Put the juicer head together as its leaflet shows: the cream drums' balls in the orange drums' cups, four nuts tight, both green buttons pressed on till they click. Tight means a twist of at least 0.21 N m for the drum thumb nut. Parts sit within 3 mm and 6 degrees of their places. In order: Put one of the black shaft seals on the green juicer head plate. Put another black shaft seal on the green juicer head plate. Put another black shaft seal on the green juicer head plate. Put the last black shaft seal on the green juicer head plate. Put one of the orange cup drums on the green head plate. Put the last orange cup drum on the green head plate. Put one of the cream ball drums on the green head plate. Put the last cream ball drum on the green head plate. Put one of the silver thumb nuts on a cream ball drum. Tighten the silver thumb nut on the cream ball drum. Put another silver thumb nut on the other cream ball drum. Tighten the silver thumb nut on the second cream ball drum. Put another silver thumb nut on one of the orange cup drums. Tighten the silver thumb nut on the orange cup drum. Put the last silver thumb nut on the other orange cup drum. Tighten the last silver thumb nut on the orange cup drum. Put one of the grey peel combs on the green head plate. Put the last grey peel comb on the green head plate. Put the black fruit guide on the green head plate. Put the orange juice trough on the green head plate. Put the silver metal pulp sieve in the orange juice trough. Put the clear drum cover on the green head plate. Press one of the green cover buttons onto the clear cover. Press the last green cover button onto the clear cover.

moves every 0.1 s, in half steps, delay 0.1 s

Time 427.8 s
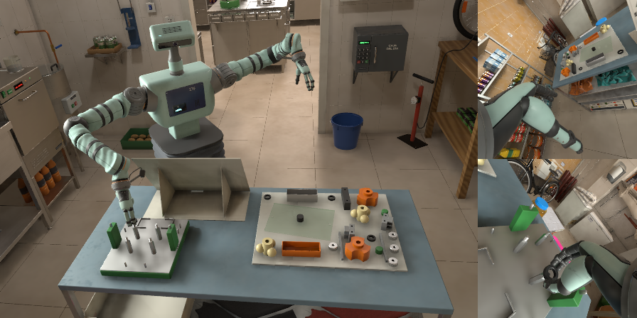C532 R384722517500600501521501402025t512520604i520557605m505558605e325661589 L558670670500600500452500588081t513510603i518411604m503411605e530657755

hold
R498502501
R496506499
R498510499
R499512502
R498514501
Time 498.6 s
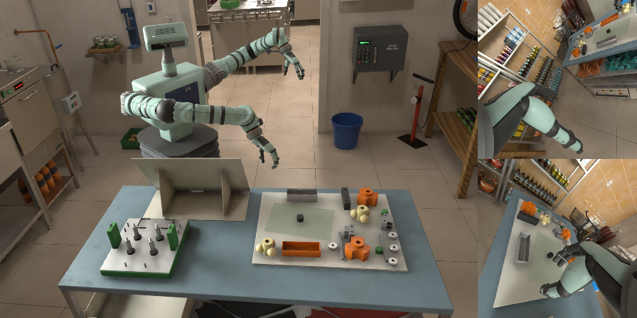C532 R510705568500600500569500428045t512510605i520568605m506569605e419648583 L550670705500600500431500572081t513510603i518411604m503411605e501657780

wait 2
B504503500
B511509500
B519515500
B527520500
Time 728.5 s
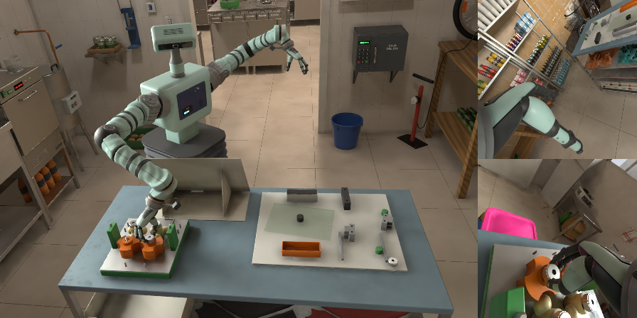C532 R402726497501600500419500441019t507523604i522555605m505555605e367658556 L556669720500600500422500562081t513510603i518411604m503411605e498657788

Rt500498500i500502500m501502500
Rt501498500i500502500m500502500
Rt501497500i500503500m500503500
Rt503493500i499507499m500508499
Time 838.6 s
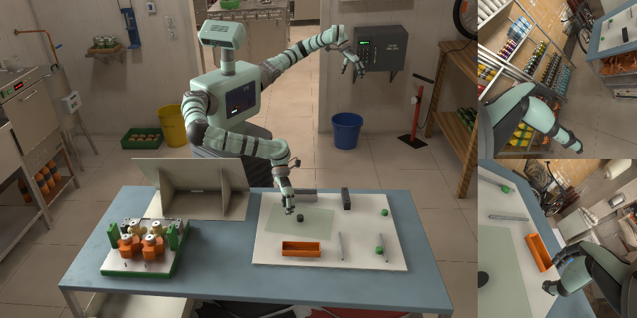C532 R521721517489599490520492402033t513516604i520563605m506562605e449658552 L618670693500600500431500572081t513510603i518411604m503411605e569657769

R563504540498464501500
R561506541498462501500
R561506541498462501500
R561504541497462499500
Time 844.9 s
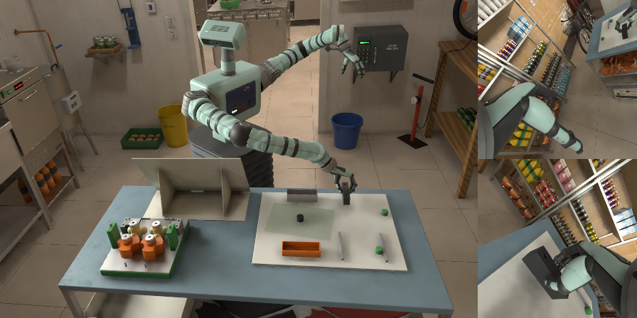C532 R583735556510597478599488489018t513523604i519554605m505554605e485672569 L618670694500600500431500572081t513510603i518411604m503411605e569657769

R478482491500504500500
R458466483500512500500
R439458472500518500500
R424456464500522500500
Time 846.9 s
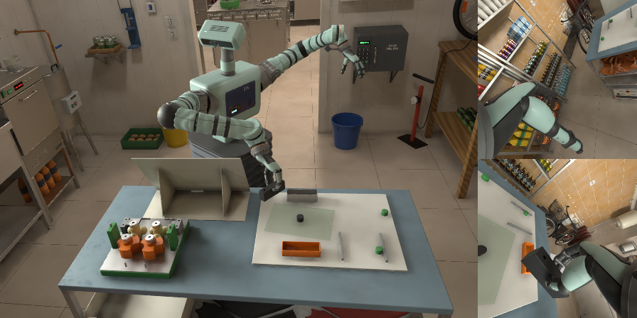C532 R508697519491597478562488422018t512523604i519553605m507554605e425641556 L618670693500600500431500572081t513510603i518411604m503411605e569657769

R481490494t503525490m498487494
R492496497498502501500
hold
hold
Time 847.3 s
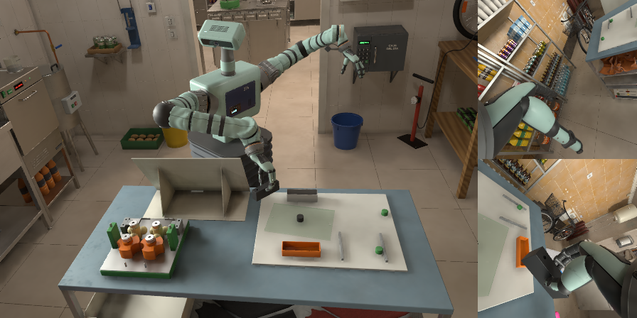C532 R504696517489597478558488419018t512523604i519554605m505554605e423640556 L618670693500600500431500572081t513510603i518411604m503411605e569657768

hold
hold
R499496503
hold
hold
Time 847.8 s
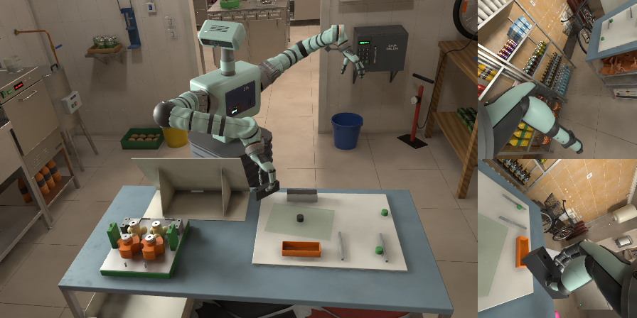C532 R505696517489597478558488419018t512523604i519554605m505554605e423640556 L618670693500600500431500572081t513510603i518411604m503411605e569657769

hold
B497498501
B490493504
B480486507
B470478511
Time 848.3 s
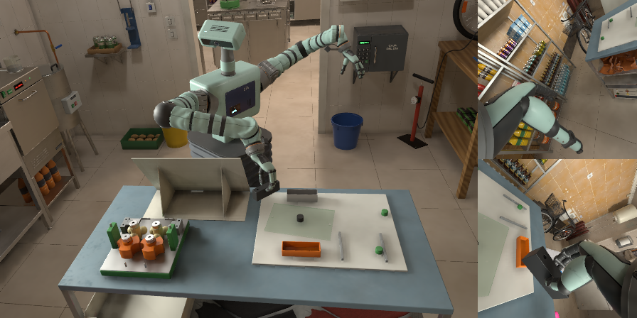C532 R504696517489597478558488420018t512523604i519554605m505554605e421640557 L617670694500600500430500572081t513510603i518411604m503411605e567657770

B461472514
B455468517
B451465518
B449463519
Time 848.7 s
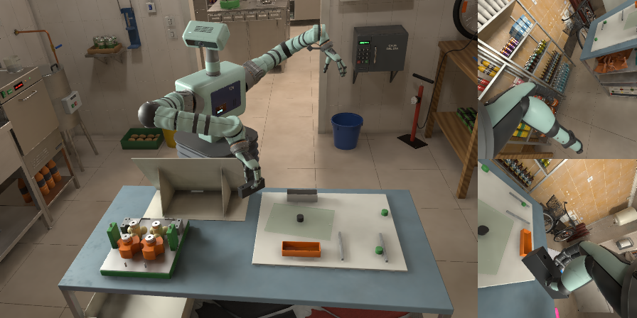C532 R490695523490597477562488422018t512523604i519554605m505554605e406640558 L595669704500600500428501569081t513510603i518411604m503411605e543658777

B450464518
B454467517
B460471515
B467476512
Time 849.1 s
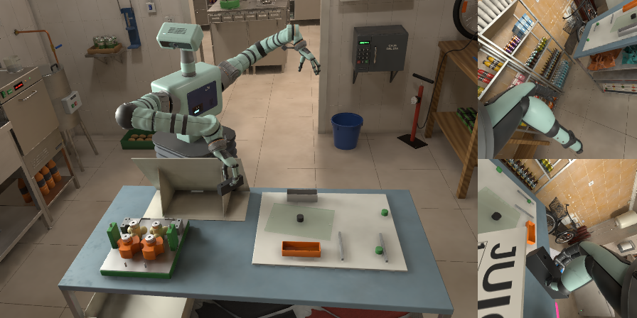C532 R474695528491597477565488425018t512523604i519554605m505554605e388640559 L570669714500600500424500565081t513510603i518411604m503411605e512657785

B476483509
B486490505
hold
hold
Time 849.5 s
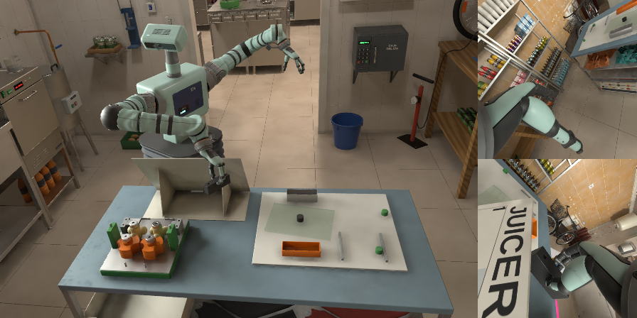C532 R462695531493597477568488427018t512523604i519554605m505554605e378640559 L552669720501600500422501563081t513510603i518411604m503411605e495657789

hold
hold
hold
hold
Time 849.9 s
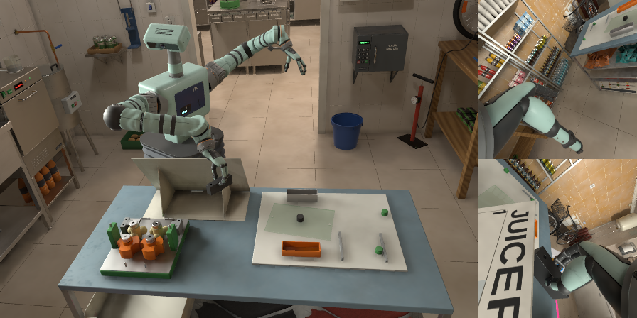C532 R464696531492597477568488428018t512523604i519554605m505554605e377640559 L554670720500600500422500563081t513510603i518411604m503411605e495657789

hold
hold
hold
hold
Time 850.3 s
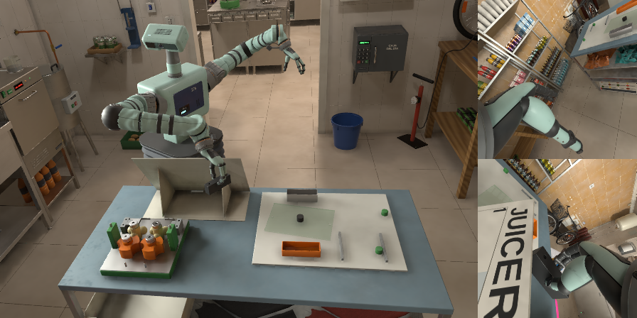C532 R463695531492597477568488428018t512523604i519554605m505554605e377640559 L552669721500600500422500563081t513510603i518411604m503411605e495657789

E506500
E529500
E561500
E590500
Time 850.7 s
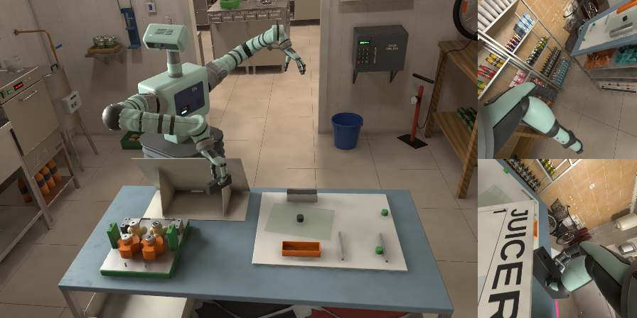C532 R463696531492597477568488428018t512523604i519554605m505554605e377640559 L553670720500600500422500563081t513510603i518411604m503411605e495657789

E604500
E596500
E569500
hold
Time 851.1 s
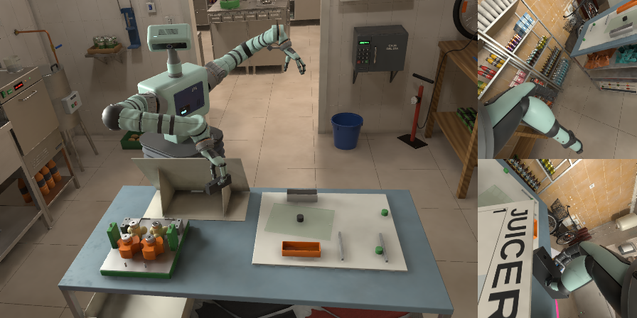C532 R463696531492597477568488428018t512523604i519554605m505554605e377640559 L553670720500600500422500563081t513510603i518411604m503411605e495657789

hold
hold
hold
hold
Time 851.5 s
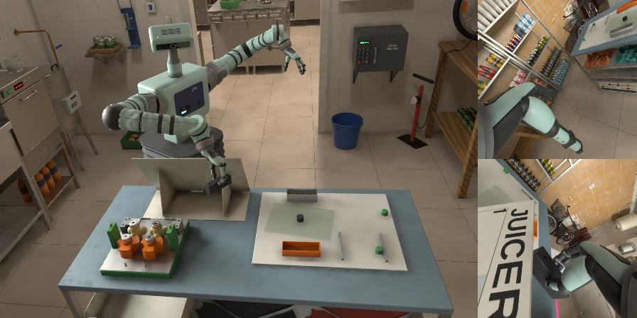C532 R463696531492597477568488428018t512523604i519554605m505554605e377640559 L553670721500600500422500563081t513510603i518411604m503411605e495657789

hold
R494496499
R480488489500506500500
R462480479500510500500
R443488464500516500500
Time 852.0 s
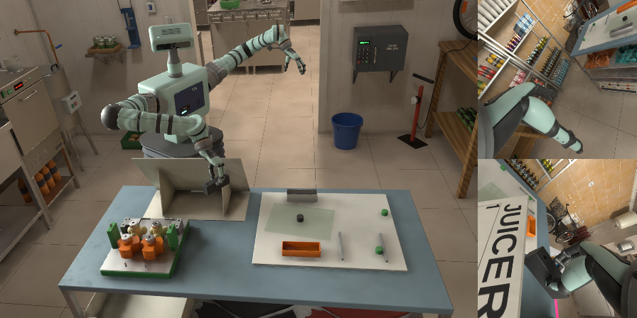C532 R461694529491597477566488426018t512523604i519554605m505554605e376640560 L553670720500600500422500563081t513510603i518411604m503411605e495657789

R427502452500522500500
R418514447500524500500
R415518445500526500500
R415520445500526500500
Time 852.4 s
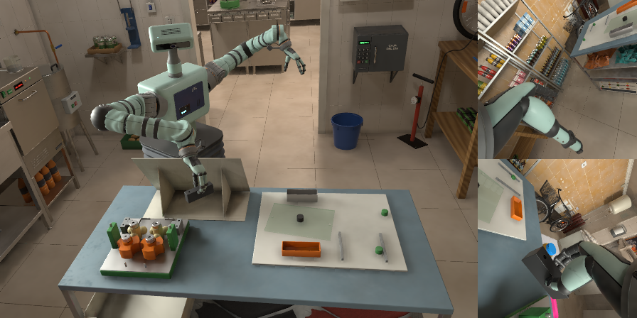C532 R445696518488597479553488416018t512523604i519554605m505554605e367640561 L553670721500600500422500563081t513510603i518411604m503411605e495657789

R415520445500526500500
R415520445500526502500
R415520445500526502500
R415522445498526500500
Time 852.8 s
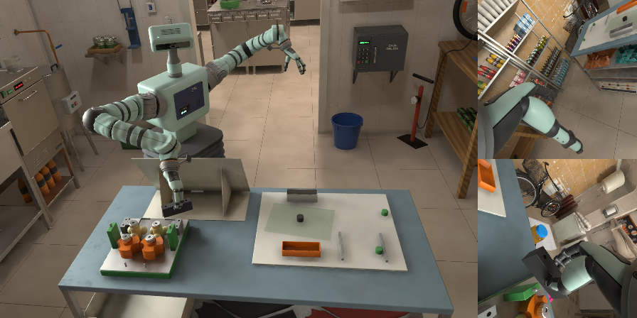C532 R426701506483597482535489407018t512523604i519554605m505554605e358642562 L553670720500600500422500563081t513510603i518411604m503411605e495657789

R415522445498526500500
R416520447500524502500
R418522447500524502500
R420532448500526500500
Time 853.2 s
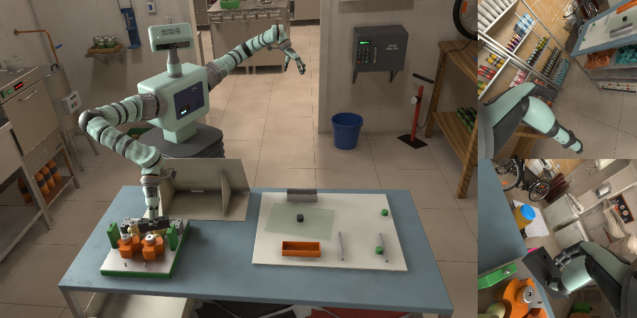C532 R408707493480597486517489402018t512523604i519554605m505554605e354644564 L553670720500600500422500563081t513510603i518411604m503411605e495657789

R427544454500526500500
R441552463498522501500e519516488
R459556474498520501500
R475550484498516500500
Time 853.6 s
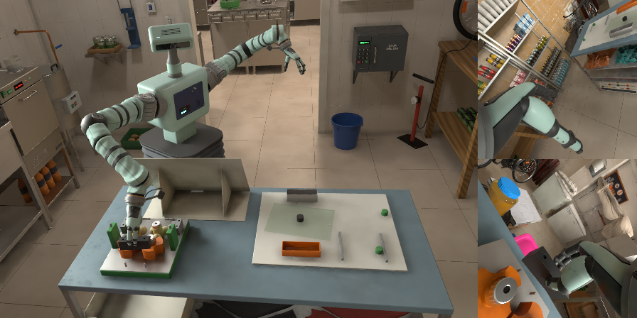C532 R394716484478597489500489401018t512523604i519554605m505554605e356648562 L553670720500600500422500563081t513510603i518411604m503411605e495657789

R487544493500512500500
R494536499
R498528501498502500500i499489497m499486494
R498518501
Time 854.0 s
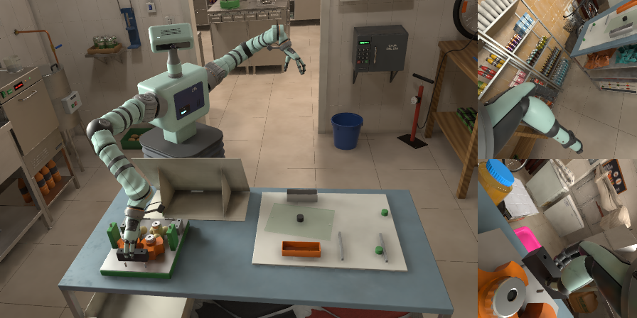C532 R390728481477597491491489401018t512523604i519554605m505554605e360652560 L553670720500600500422500563081t513510603i518411604m503411605e495657789

R500506502
R500500502
hold
hold
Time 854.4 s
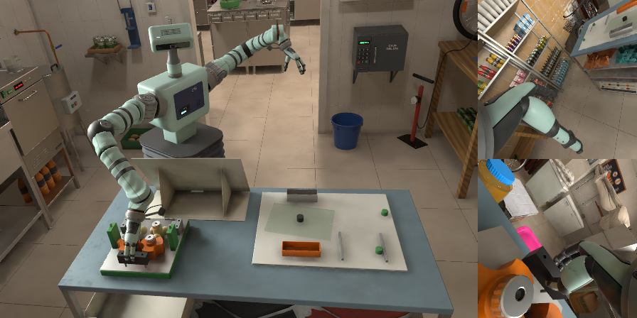C532 R390730481477597491491488401018t513523604i520554605m504554605e361654559 L553670720500600500422500563081t513510603i518411604m503411605e495657789

hold
hold
R501496502
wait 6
R497498503500500498500
R493500504501500494500
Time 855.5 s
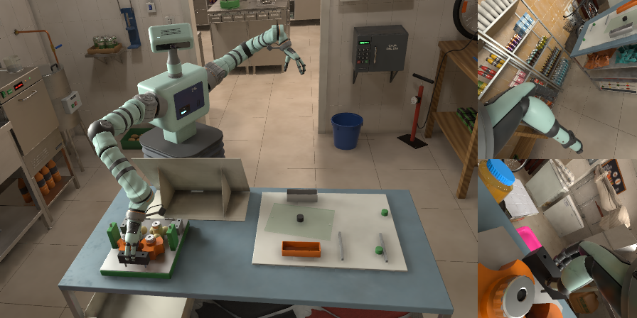C532 R391730481477597491491488401018t513523604i520554605m504554605e361654559 L553670720500600500422500563081t513510603i518411604m503411605e495657789

R491502504501500494500
R493502502501500496500
R498502501
R500502502
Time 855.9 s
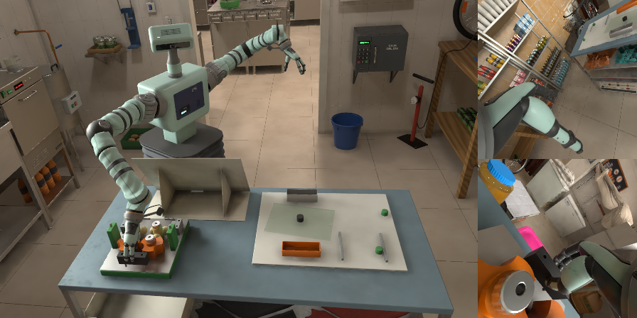C532 R390731482480598492491490401018t513523604i520554605m504554605e359654560 L553669720500600500422500563081t513510603i518411604m503411605e495657789

R500504502
R500506502
R498508501
R498506501
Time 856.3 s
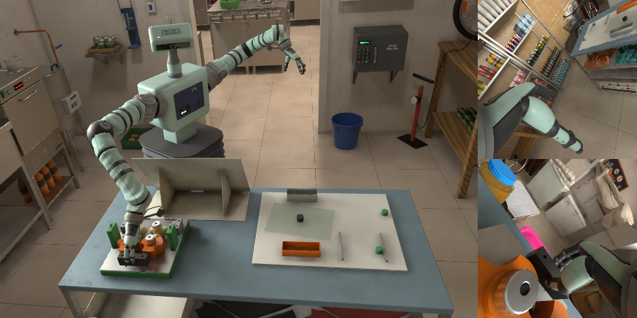C532 R390733482480598492491490401018t513523604i520554605m504554605e360655559 L553670720500600500422500563081t513510603i518411604m503411605e495657789

R500506502
R500506502
R500506502t501524491i499488496m500486493
R498506501
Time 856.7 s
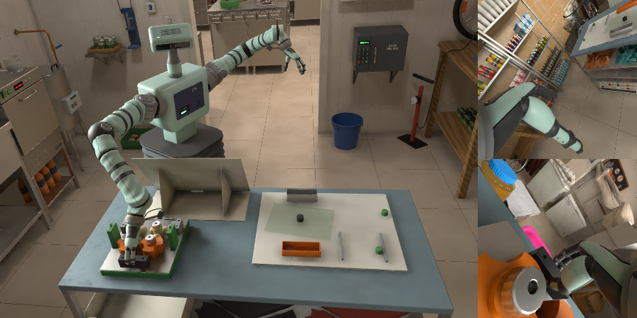C532 R390735482480598492491490401018t513523604i520554605m504554605e361656559 L553670720500600500422500563081t513510603i518411604m503411605e495657789

R498504501
hold
R500498502
hold
hold
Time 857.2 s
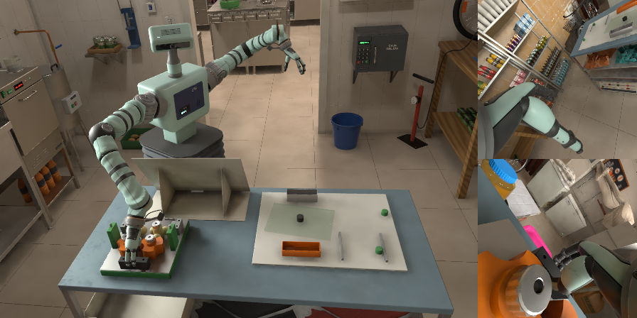C532 R390736482480598492491490401019t512523604i520554605m504554605e361656559 L553670720500600500422500563081t513510603i518411604m503411605e495657789

Rt501517495i499492497m500491496
Rt500504499i500498499m500498499
Rt500499500i500501500m500501500
Rt500499500i500501500m500501500
Rt500498500i500502500m500502500
Rt500498500i500502500m500502500
Rt500494500i500507500m500507500
Rt500495500
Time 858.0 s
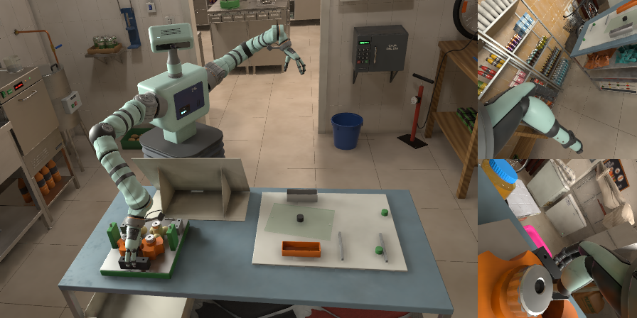C532 R390737482480598492491490401025t512520604i521557605m504557605e361657559 L553670720500600500422500563081t513510603i518411604m503411605e495657789

Rt500497500m501504500
hold
R499490504t501497500i499503500m501503500
R502468507503502497500t501492500i499508500m500509500
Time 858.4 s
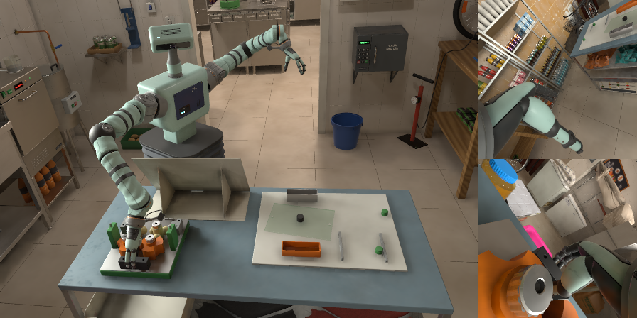C532 R390736482480598492491490401034t512516604i521563605m505562605e361657559 L553670720500600500422500563081t513510603i518411604m503411605e495657789

R505446512503502495500t500497500i500503500m500504500
R512430517502502492500t500493500i500506500m500507500
R515426522504504491500t500494500i500506500m500506500
R513432524504504491500
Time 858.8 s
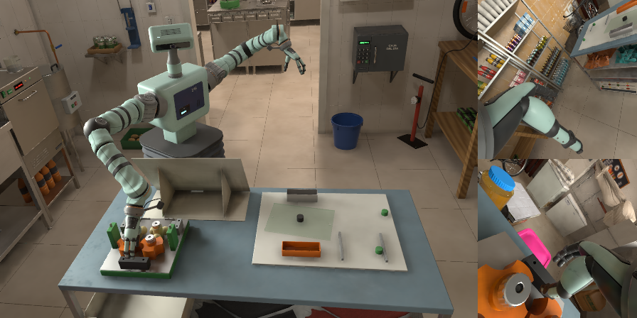C532 R392727484484598493489492401045t513511604i520568605m505568605e357651561 L553670720500600500422500563081t513510603i518411604m503411605e495657789

R512442519504504493500
R511456515503504495500
R508470510503502497500
R503484505
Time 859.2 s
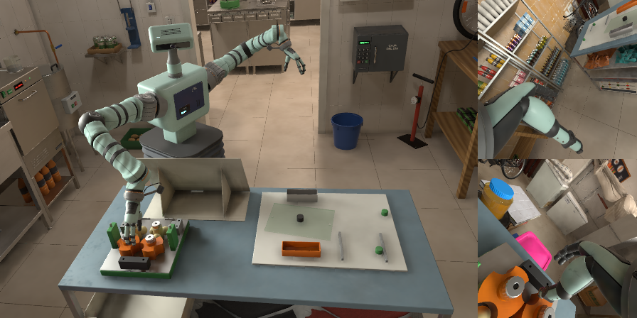C532 R395715488489599496486495401056t513505604i520574605m505574605e353647563 L553670720500600500422500563081t513510603i518411604m503411605e495657789

hold
hold
B501500500
B506502501
B514506503
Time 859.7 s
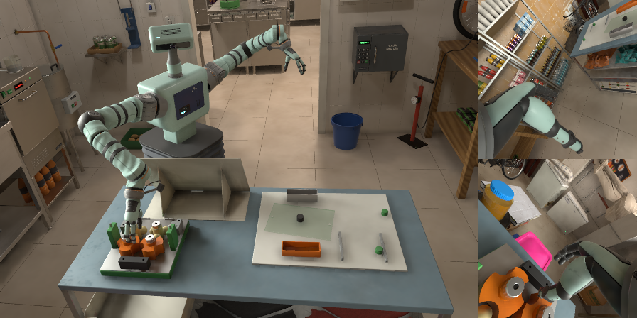C532 R395713489490599497486496401056t513505604i520574605m505574605e353646564 L553669720500600500422500563081t513510603i518411604m503411605e495657789

B524511505
B532514507
B540517509
R508498500500500500500 B547521510
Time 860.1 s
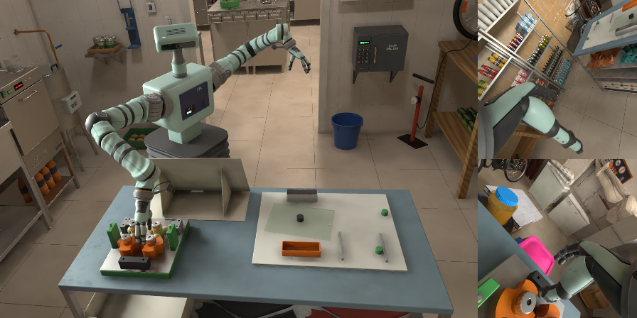C532 R407713486491600497487496401056t513505604i520574605m505574605e365646560 L561669720501600500421501562081t513510603i518411604m503411605e504657787

B553523511
B556524512
B559526513
B561527513
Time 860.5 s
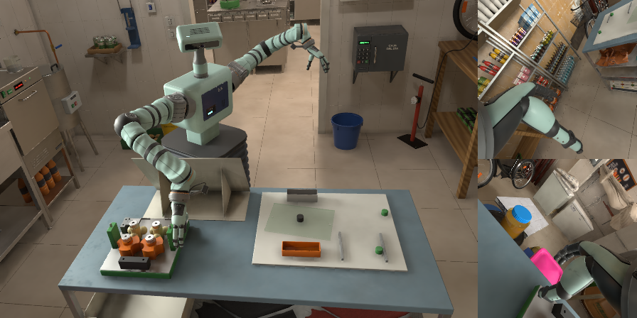C532 R439713479491600497490496401056t513505604i520574605m505574605e393646552 L585669718500600500419500559081t513510603i518411604m503411605e524657784

B562527513
B561527513
B559526513
B554524512
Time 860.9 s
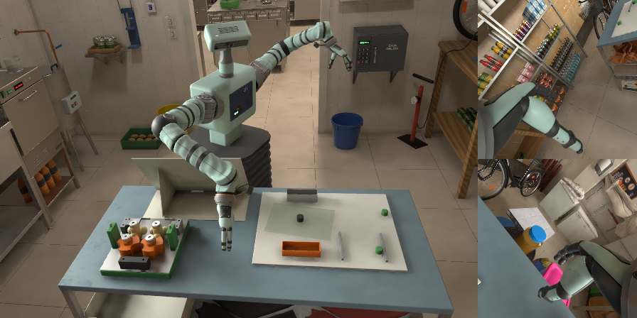C532 R476713473491599496494496400056t513505604i520574605m505574605e426646544 L612670718500600500417500556081t513510603i518411604m503411605e549657781

B549521510
B543519509
B535516508
B527512506
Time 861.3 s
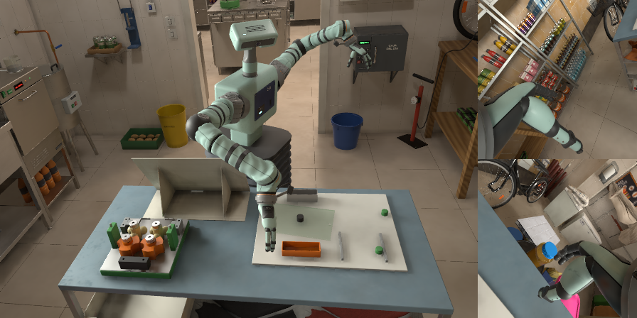C532 R503713470491599496497496400056t513505604i520574605m505574605e454646539 L632670719500600500415500553081t513510603i518411604m503411605e568658780

B519507504
B510504502
hold
hold
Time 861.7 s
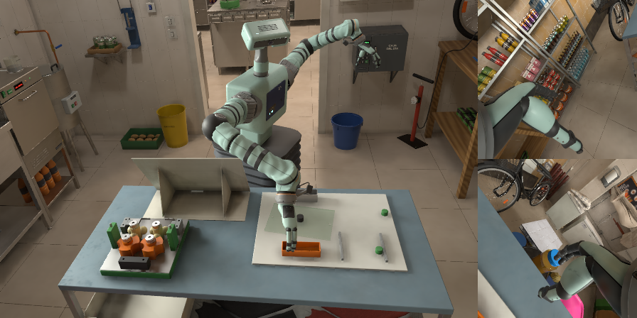C532 R519713468491599496499496400056t513505604i520574605m505574605e465646537 L644670719500600500414500552081t513510603i518411604m503411605e576658779

hold
hold
hold
E497500
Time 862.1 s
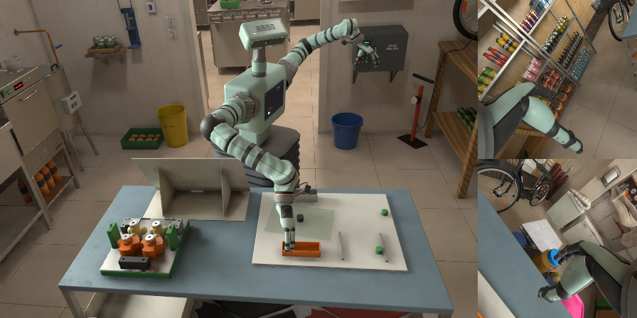C532 R517713469491600496499496400056t513505604i520574605m505574605e465646537 L642669719500600500414500552081t513510603i518411604m503411605e577657779

E479500
E449500
E417500
E398500
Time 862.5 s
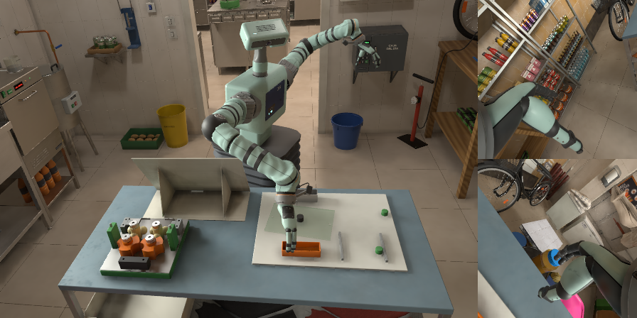C532 R518713468491599496499496400056t513505604i520574605m505574605e465646537 L643670719500600500414500552081t513510603i518411604m503411605e577657779

E399500
E421500
hold
hold
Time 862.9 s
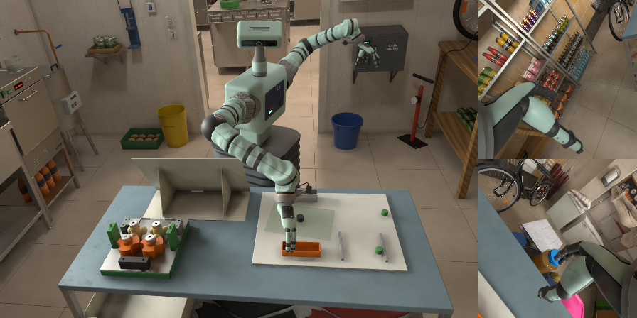C532 R518713468491600496499496400056t513505604i520574605m505574605e465646537 L643670719500600500414500552081t513510603i518411604m503411605e577657779

hold
hold
hold
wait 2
R508510519503504493500
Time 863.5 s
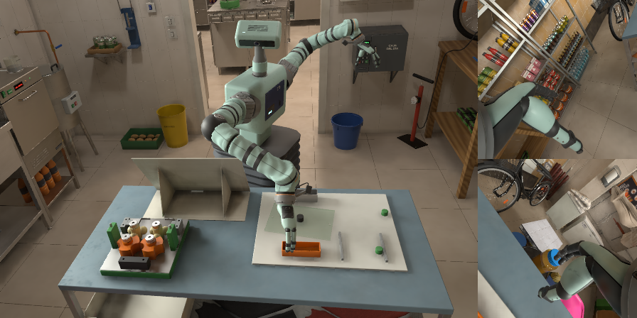C532 R518713468491600496499496400056t513505604i520574605m505574605e465646537 L643670719500600500414500552081t513510603i518411604m503411605e577657779

R518522539507506486500
R525532554510508480500
R529538561510510478500
R529540561510510478500
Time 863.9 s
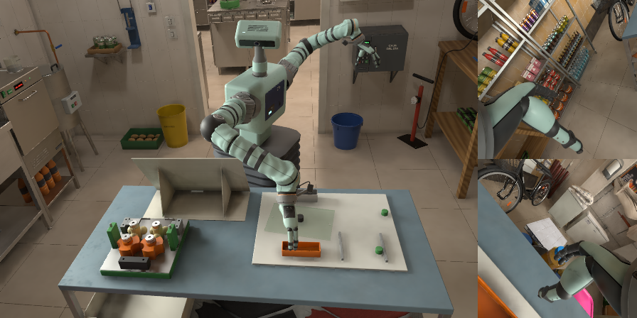C532 R522718476500600501495501400056t513505604i520574605m505574605e464647537 L643670719500600500414500552081t513510603i518411604m503411605e577657779

R528538556510510478500
R522536547509508482500
R518532537507506486500
R511524526506504489500
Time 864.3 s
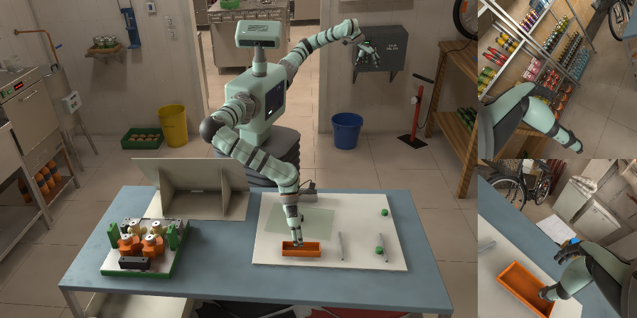C532 R528726487514599506489508401056t513505604i520574605m505574605e464648537 L643670719500600500414500552081t513510603i518411604m503411605e577657779

R505520515504502491500
R502512508
R499506504
hold
